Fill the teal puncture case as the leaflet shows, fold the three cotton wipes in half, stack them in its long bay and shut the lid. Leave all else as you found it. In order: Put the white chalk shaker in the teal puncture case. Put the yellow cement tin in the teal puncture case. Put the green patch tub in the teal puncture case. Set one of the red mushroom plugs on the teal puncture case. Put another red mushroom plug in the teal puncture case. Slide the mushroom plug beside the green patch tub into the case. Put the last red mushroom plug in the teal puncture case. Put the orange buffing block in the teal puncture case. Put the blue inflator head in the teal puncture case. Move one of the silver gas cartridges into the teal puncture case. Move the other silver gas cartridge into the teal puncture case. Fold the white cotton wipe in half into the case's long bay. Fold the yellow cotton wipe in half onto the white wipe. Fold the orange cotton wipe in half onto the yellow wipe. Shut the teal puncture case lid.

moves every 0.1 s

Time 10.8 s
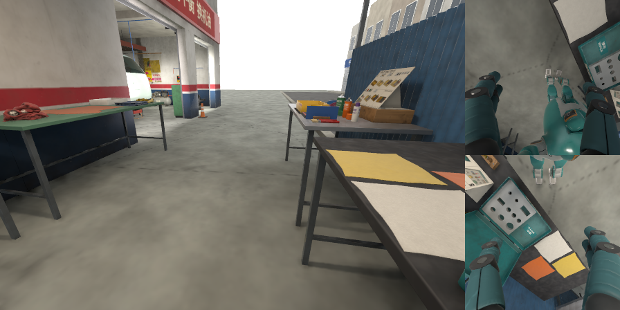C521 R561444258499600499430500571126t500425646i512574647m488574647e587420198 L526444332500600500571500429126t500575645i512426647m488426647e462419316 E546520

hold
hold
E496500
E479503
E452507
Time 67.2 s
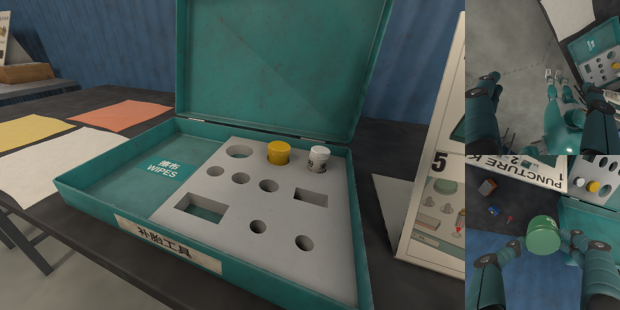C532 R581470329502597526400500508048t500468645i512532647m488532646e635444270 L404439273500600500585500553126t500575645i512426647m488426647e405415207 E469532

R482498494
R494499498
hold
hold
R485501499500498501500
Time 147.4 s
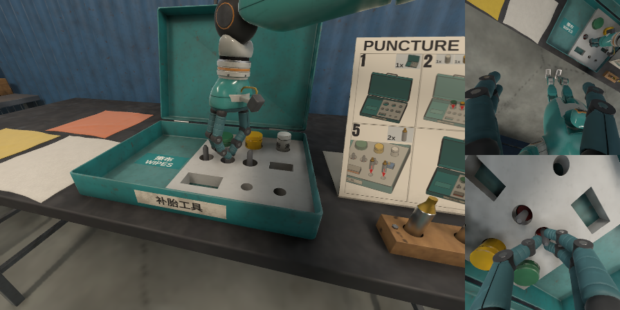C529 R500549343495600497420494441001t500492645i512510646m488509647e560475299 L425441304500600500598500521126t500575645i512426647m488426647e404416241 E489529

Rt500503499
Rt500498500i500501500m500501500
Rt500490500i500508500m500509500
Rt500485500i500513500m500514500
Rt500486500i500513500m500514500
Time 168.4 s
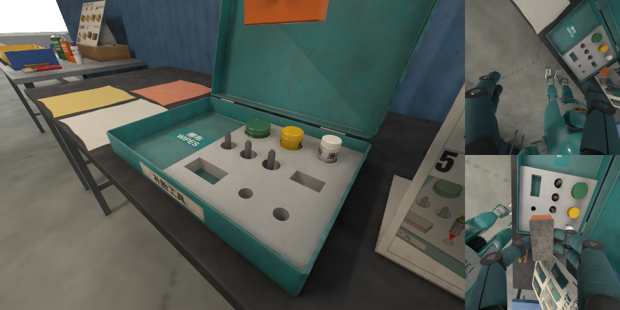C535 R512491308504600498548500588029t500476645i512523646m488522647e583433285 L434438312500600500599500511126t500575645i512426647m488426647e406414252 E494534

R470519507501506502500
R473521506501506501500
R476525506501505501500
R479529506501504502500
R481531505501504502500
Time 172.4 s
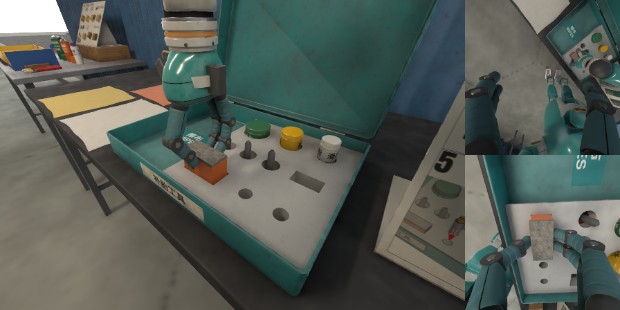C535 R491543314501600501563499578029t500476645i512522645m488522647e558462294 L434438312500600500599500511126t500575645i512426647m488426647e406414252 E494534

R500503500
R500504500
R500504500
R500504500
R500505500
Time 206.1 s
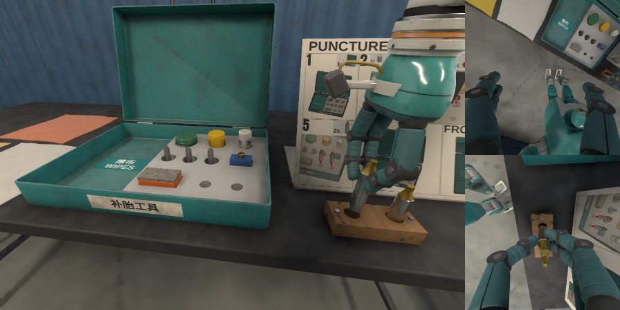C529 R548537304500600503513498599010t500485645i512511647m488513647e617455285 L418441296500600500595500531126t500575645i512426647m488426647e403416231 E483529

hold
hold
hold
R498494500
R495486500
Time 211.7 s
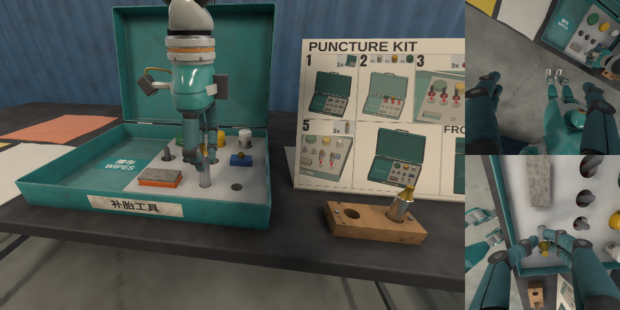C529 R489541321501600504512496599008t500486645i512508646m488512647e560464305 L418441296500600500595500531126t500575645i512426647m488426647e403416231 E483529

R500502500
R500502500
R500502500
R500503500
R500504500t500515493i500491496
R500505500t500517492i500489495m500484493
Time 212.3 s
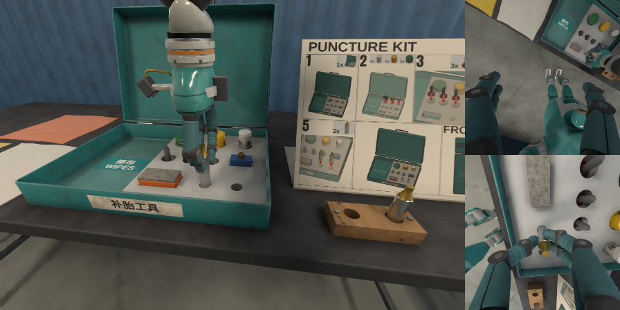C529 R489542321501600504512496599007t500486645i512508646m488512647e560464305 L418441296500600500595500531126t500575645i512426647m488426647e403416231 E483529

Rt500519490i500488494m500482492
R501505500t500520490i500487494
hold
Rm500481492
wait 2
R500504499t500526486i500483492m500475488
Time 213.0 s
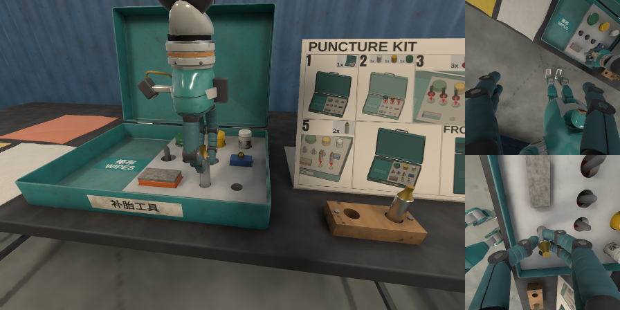C529 R489542321501600504512496599006t500487645i512507645m488513647e560465305 L418441296500600500595500531126t500575645i512426647m488426647e403416231 E483529

R500504498t500528484i500482490m500473486
R500505498
R500505498i500483491
R500505498
R501505498
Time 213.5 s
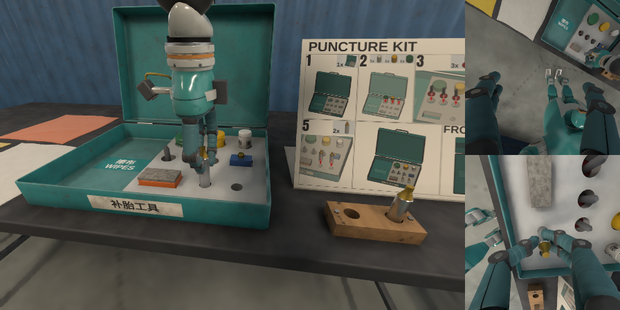C529 R489543320501600505512495599005t500487644i512506645m488513647e560465305 L418441296500600500595500531126t500575645i512426647m488426647e403416231 E483529

R501506498
R500506499
R500506499
R501507499
R501508499
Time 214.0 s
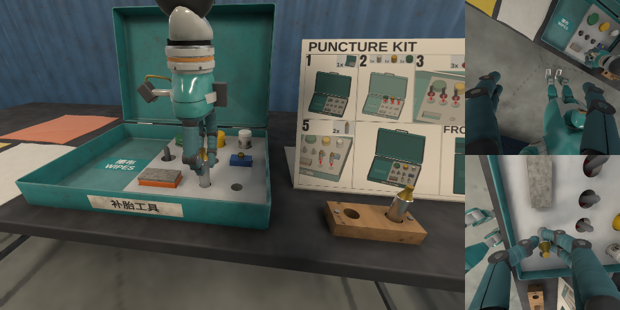C529 R489543320501600505512495599005t500488644i512506645m488513647e560466306 L418441296500600500595500531126t500575645i512426647m488426647e403416231 E483529

R501508499
R501507499
R501507499
R501507499
Ri500484492m500472485
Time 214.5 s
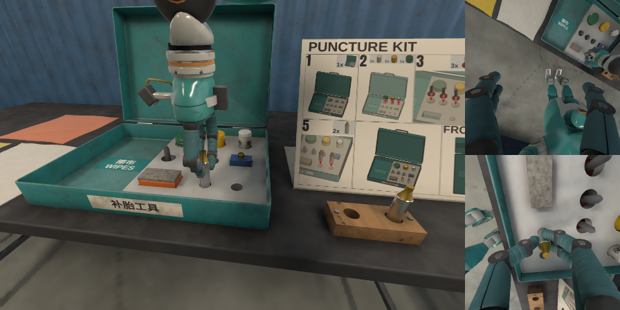C529 R489545320501600505512495599005t500488644i512506645m488513647e560466306 L418441296500600500595500531126t500575645i512426647m488426647e403416231 E483529

hold
hold
R501506499
R501507499
R501508499
R501508499
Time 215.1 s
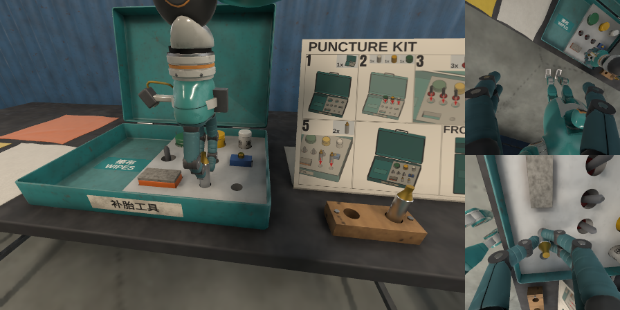C529 R489545320501600505512495599005t500488644i512506645m488513647e560467306 L418441296500600500595500531126t500575645i512426647m488426647e403416231 E483529

R501508499
hold
R501507499
R501508499
R501508499
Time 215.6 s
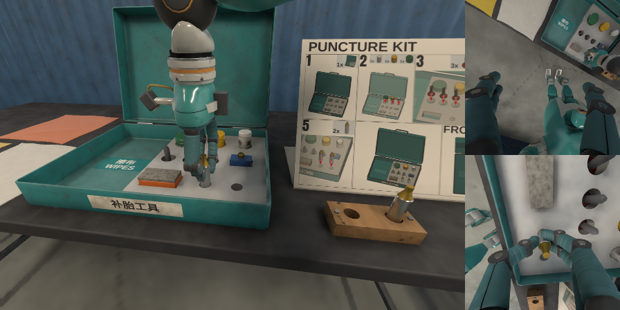C529 R489547320501600505512495599005t500488644i512506645m488513647e559467306 L418441296500600500595500531126t500575645i512426647m488426647e403416231 E483529

R500508499
R500508499
R501508498
R501508498i500485493m500471485
R501508499
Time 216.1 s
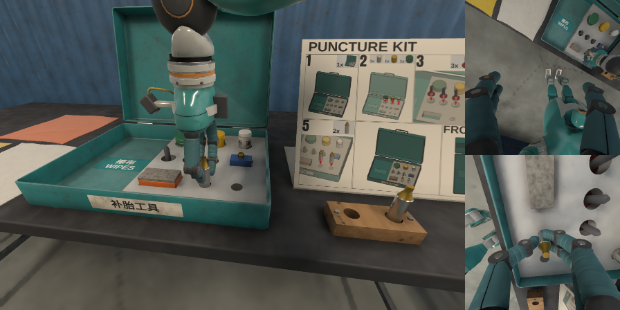C529 R489548320501600505512495599005t500488644i512506645m488513647e559468306 L418441296500600500595500531126t500575645i512426647m488426647e403416231 E483529

R501509499
R501510499
hold
R501511499i500482490m500474487
R501512499
R501513499
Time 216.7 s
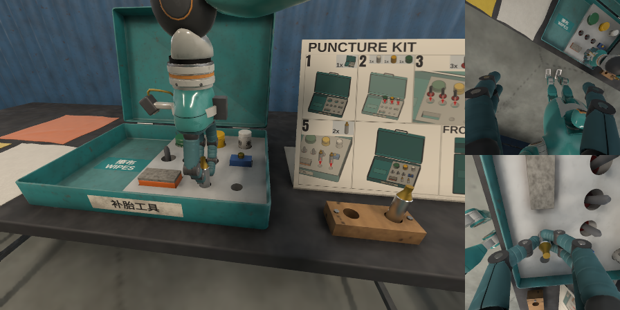C529 R489548320501600505512495599004t500488644i512505644m488513646e559468306 L418441296500600500595500531126t500575645i512426647m488426647e403416232 E483529

R502513499
R500500501500500500500
R501499502500500500500i500490495 L500500502
R500500501 L500500501
hold
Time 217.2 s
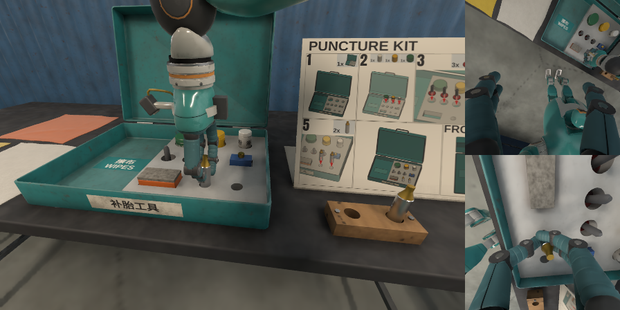C529 R489548320502600505512495599000t500491643i512498641m488516648e559468305 L418441296500600500595500531126t500575645i512426647m488426647e403416231 E483529

Rm500470485
hold
Rt500520489i500492496m500473488
R500500500t500509496i500497498m500488496
Rt500499500i500501500m500501500
Rt500498500i500502500m500502500
R501501499t500497500i500503500m500503500
R501501499t500497500i500505500m500503499
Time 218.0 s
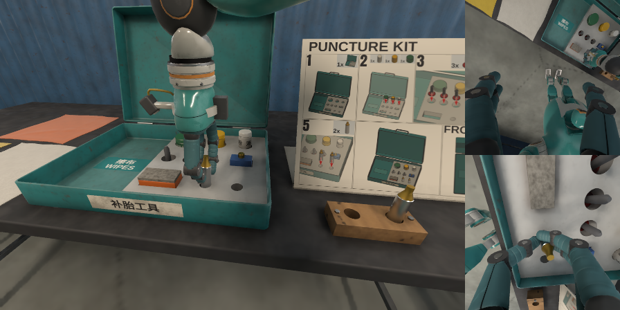C529 R489548320501600505512495599005t500488643i512499641m488520648e559468305 L418441296500600500595500531126t500575645i512426647m488426647e403416231 E483529

Rt500488501i500521503m500508498
Rt500489502i500528505
Rt500490502i500530505m500505499
Ri500519503m500501500
Rt500497501i500504502m500499500
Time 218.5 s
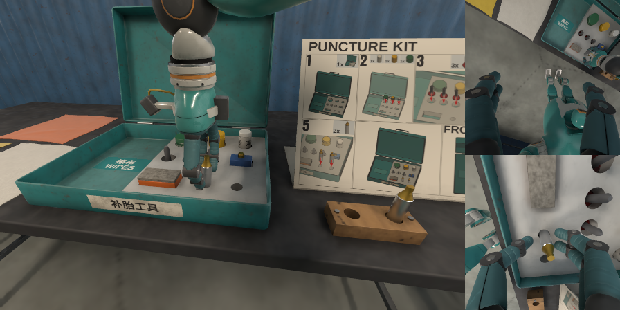C529 R489548320501600505512495599036t500476645i512530646m488527647e560468305 L418441296500600500595500531126t500575645i512426647m488426647e403416231 E483529

Ri500496501m500498500
Ri500494500
hold
hold
R500499501499500500500t500502500i500498500m500497500
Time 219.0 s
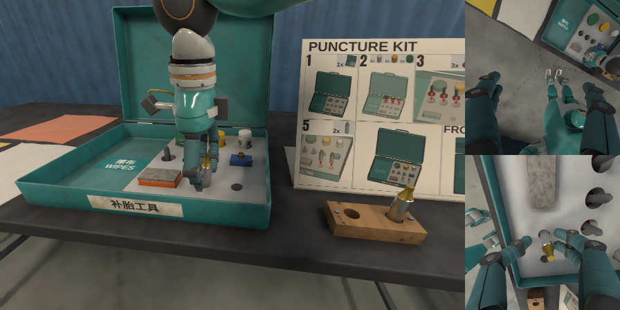C529 R489548320501600505512495599034t500474646i512526646m488525647e560468305 L418441296500600500595500531126t500575645i512426647m488426647e403416231 E483529

R500497501498500500500t500504499i500497500
R500497501t500514495i500490497m500490497
R500497501499500500500t500505499i500497499m500497499 L500500500
Rt500498501i500500501m500501500
Ri500503502
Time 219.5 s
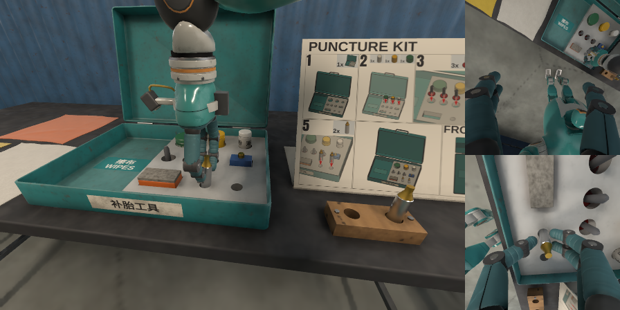C529 R489547320501600503512497599022t500482644i512520645m488520646e560468305 L418441296500600500595500531126t500575645i512426647m488426647e403416231 E483529

Rm500502501
hold
Rt500504500i500496500m500497500
Ri500495500m500495500
Rt500505500i500494500
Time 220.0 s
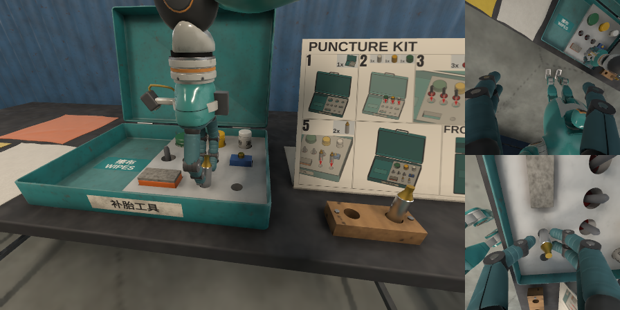C529 R489547320501600503512497599021t500481645i512519647m488520647e560468305 L418441296500600500595500531126t500575645i512426647m488426647e403416231 E483529

Rt500505500i500494500m500499500
Rt500504500i500494500m500501500
Rt500505500i500494500
Rt500504500i500494500
Rt500504500i500494500
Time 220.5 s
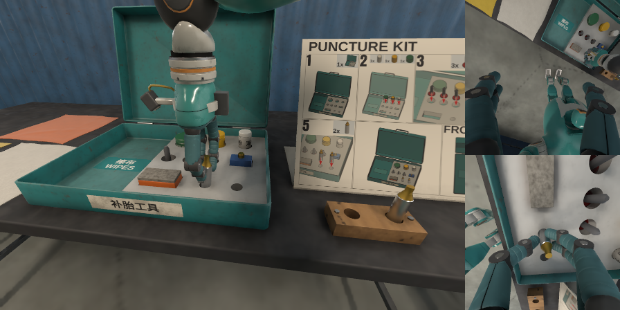C529 R489547320501600503512497599011t500487645i512511647m488521647e560468305 L418441296500600500595500531126t500575645i512426647m488426647e403416231 E483529

Rt500504500i500494500
Rt500502500i500494499
R500500500t500503498i500497498m500496499
Rt500506497i500496497m500494498
Rt500508496i500495497m500492498
Ri500497498
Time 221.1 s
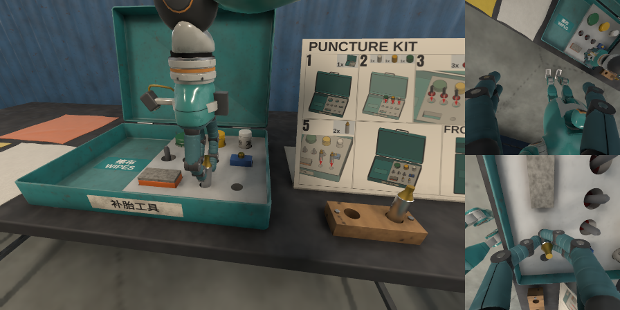C529 R489547320501600502512497599005t500490645i512504645m488520646e560468305 L418441296500600500595500531126t500575645i512426647m488426647e403416231 E483529

Ri500498500m500492498
Rt500507497i500500501
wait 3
R500501500
R500502500
R500503500
R500504500t500508497m500490497
R501504500t500509496i500499499
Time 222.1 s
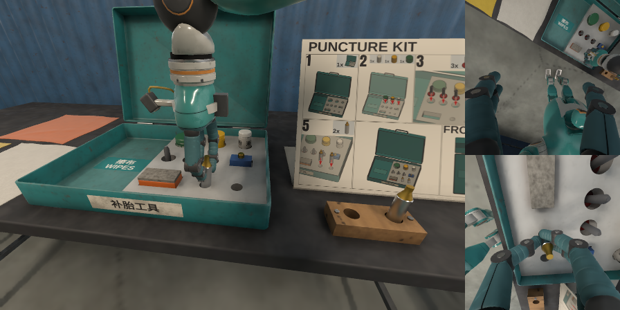C529 R489547320501600503512497599004t500491644i512503645m488520647e559468305 L418441296500600500595500531126t500575645i512426647m488426647e403416231 E483529

R501505501t500510496i500498499m500488496
R500505501m500487496
R500505501
hold
hold
hold
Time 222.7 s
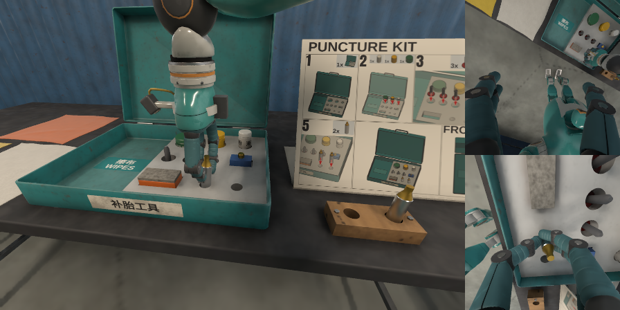C529 R489548320501600503512497599002t500492644i512502645m488520646e559469305 L418441296500600500595500531126t500575645i512426647m488426647e403416232 E483529

R500503500
hold
R499503499
hold
R498503498
Ri500500501m500486495
R498503498
R498503498
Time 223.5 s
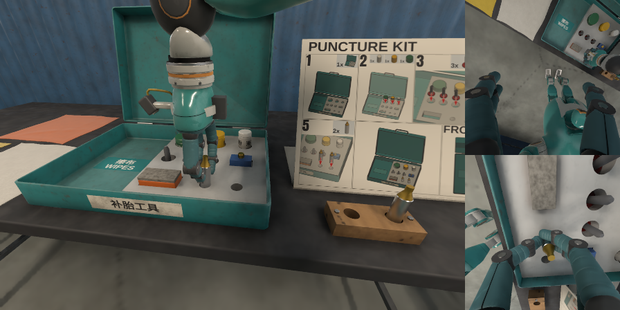C529 R489548320501600503513497599002t500492644i512503645m488520646e559469305 L418441296500600500595500531126t500575645i512426647m488426647e403416231 E483529

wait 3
R499502499
R499501499
R499500499
hold
R499499499
R499498499
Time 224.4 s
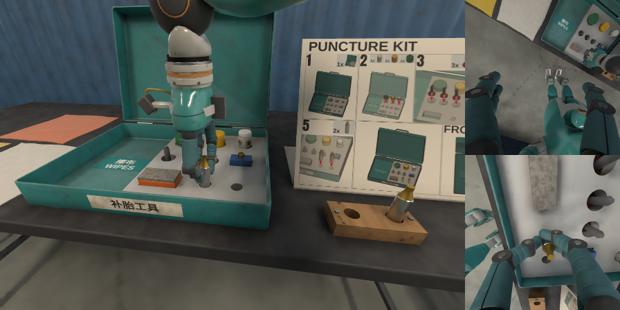C529 R488548319501600503512497599003t500492644i512503646m488520646e559469305 L418441296500600500595500531126t500575645i512426647m488426647e403416231 E483529

hold
Rt500505498i500502500m500488496
hold
hold
hold
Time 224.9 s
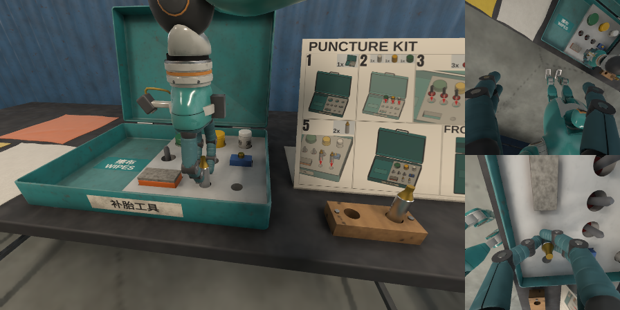C529 R488547319501600502512497599004t500491645i512504646m488520646e559469305 L418441296500600500595500531126t500575645i512426647m488426647e403416231 E483529

hold
hold
R500498500
hold
hold
hold
R500498499
hold
hold
R500499500
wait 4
R500498500
hold
hold
Rt500504498m500491497
Rt500502499m500497499
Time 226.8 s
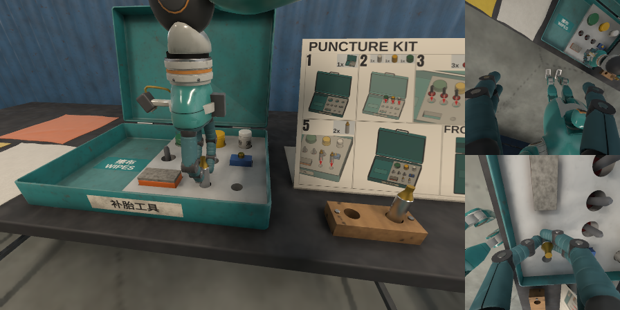C529 R488547319501600502512497599005t500491645i512504646m488520646e559468305 L418441296500600500595500531126t500575645i512426647m488426647e403416231 E483529

Rt500499500i500501500m500501500
Rt500498500i500503500m500502500
Rt500497500i500504500m500503500
Rt500496500i500505500m500504500
Rt500486500i500520501m500512500
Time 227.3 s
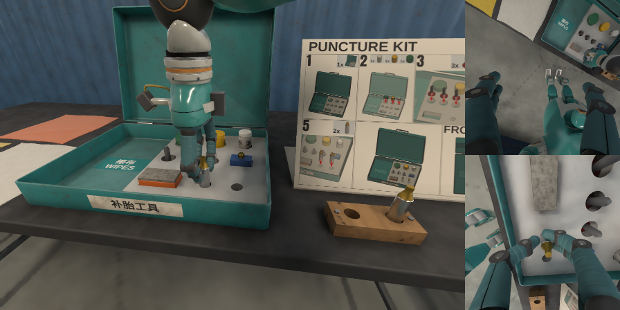C529 R488546319501600503512497599013t500487645i512508645m488524647e559468305 L418441296500600500595500531126t500575645i512426647m488426647e403416231 E483529

Rt500486500i500524500m500510500
Rm500505500
Ri500507500m500499500
Rt500498500i500500501m500495500
Ri500497501m500494500
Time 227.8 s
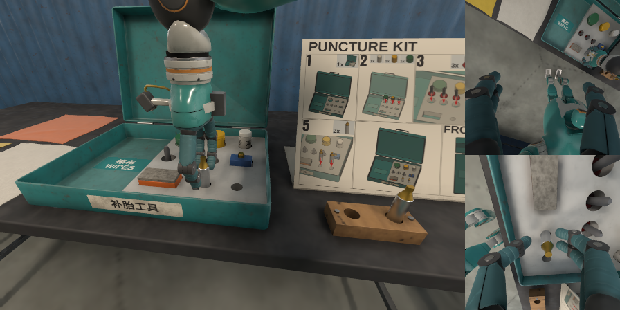C529 R488547319501600503512497599038t500474645i512528646m488529647e559468305 L418441296500600500595500531126t500575645i512426647m488426647e403416231 E483529

Rm500496500
hold
hold
R500492500m500499500
R500482500t500504499i500497499m500496499
R500472500t500500501i500499500m500499500
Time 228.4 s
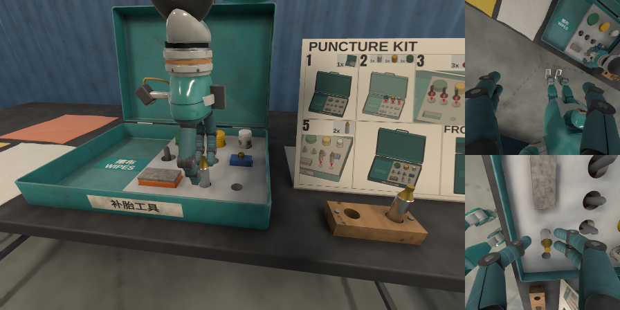C529 R488543319501600503512497599035t500474645i512526647m488525647e559466305 L418441296500600500595500531126t500575645i512426647m488426647e403416231 E483529

R501467499
R504469498t500499500e507480499
R509474497e511482499
R517480496e518486499
R524487495
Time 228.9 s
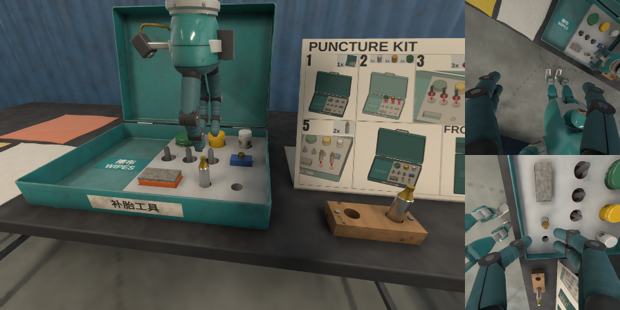C529 R492528318501600503512497599034t500474645i512525647m488525647e565457305 L418441296500600500595500531126t500575645i512426647m488426647e403416231 E483529

R530494493
R533498492
R535499492
R535499492
R535499491500499500500
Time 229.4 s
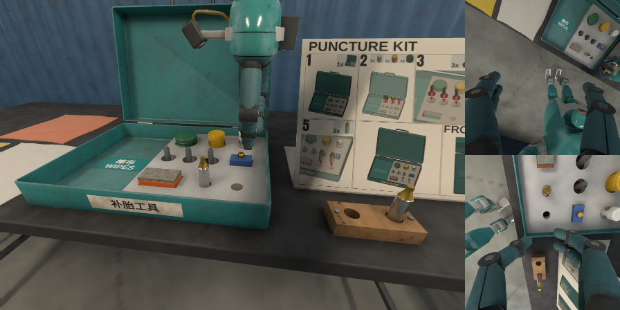C529 R510526314501600503512497599034t500474645i512525647m488525647e583455303 L418441296500600500595500531126t500575645i512426647m488426647e403416231 E483529

R535500491
R535499492e533493487
R535499492
R534499492
R535500492
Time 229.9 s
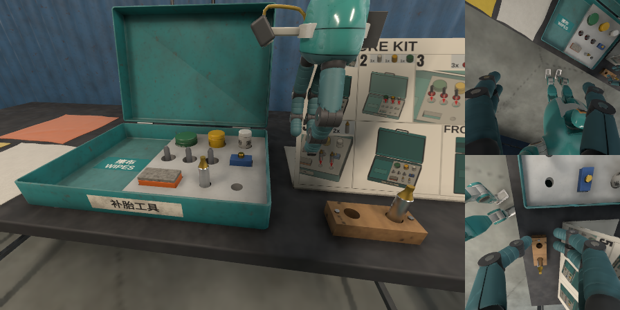C529 R529525309500600503511497599034t500474645i512525647m488525647e601452295 L418441296500600500595500531126t500575645i512426647m488426647e403416231 E483529

R535499492
R535499492
R534499491
R535500491
R534502492
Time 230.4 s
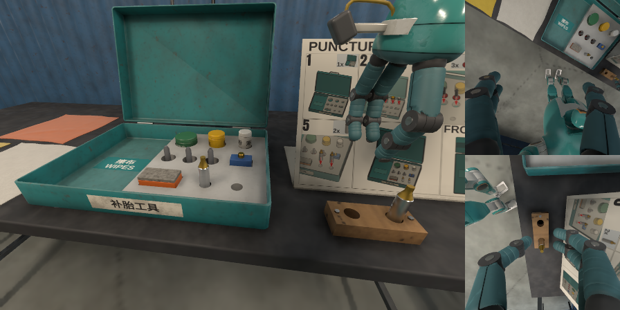C529 R548525305500600503511497599034t500474645i512525647m488525647e618450282 L418441296500600500595500531126t500575645i512426647m488426647e403416231 E483529

R531506493
R526514495500500500500
R520521497
R514521499
R508515499
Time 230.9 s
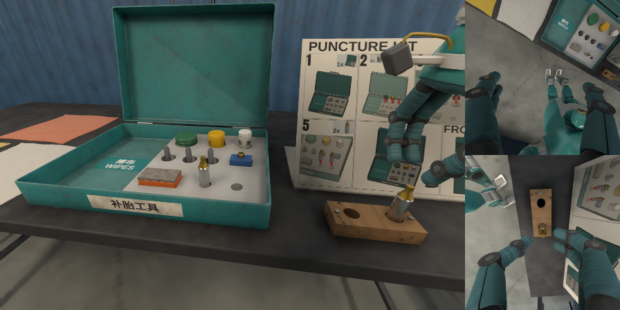C529 R561533302500600503511498599034t500474645i512525647m488525647e627451273 L418441296500600500595500531126t500575645i512426647m488426647e403416231 E483529

R504507500
R501502500
hold
hold
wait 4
R500505500i500499500m500499500
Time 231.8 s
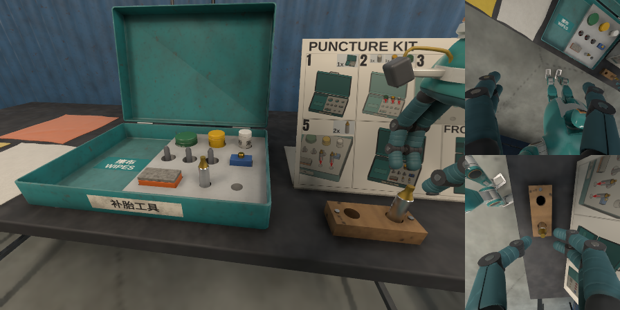C529 R562535302500600503512497599034t500474645i512525647m488525647e627451273 L418441296500600500595500531126t500575645i512426647m488426647e403416231 E483529

R500510500t500504499i500496499m500496499
R500515500500501500500t500501500i500499500m500499500
R500517500t500505499i500496499m500496499
R500518499t500501501i500499500m500499500e497504505
R500518499t500502500i500497500m500497500
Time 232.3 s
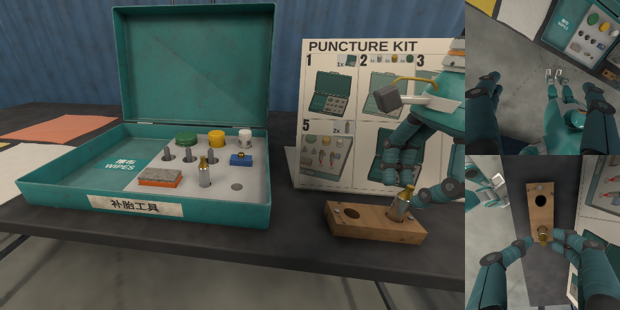C529 R563543302500600503512497599027t500478644i512522646m488522646e626454275 L418441296500600500595500531126t500575645i512426647m488426647e403416231 E483529

R500514499t500498501i500501501m500501501
R500509499t500499501i500500501m500500501
R500504500m500501500
hold
hold
hold
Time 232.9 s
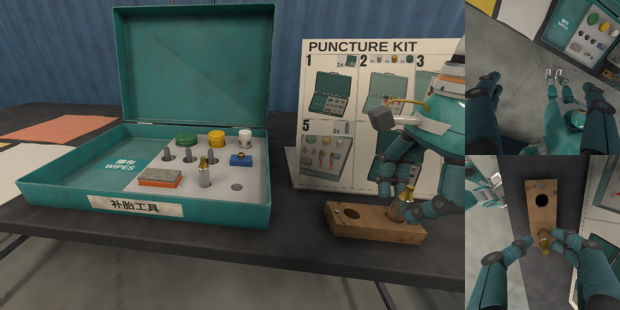C529 R562547301500600503512497599028t500477646i512522647m488522646e626456277 L418441296500600500595500531126t500575645i512426647m488426647e403416231 E483529

Rt500506499i500494499m500495500
hold
Rt500506500i500494500
Rt500505500i500495500m500495500
Rt500504500i500496500m500495500
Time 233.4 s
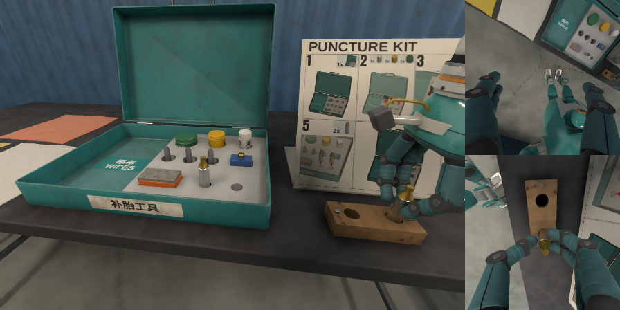C529 R563547301500600503512497599015t500484645i512515647m488516647e626456277 L418441296500600500595500531126t500575645i512426647m488426647e403416231 E483529

Rt500505500i500495500m500495500
Rt500501500i500495500m500499500
Rt500499500i500495500
Rt500503499i500499499m500497499
Rt500509497i500497498m500493498
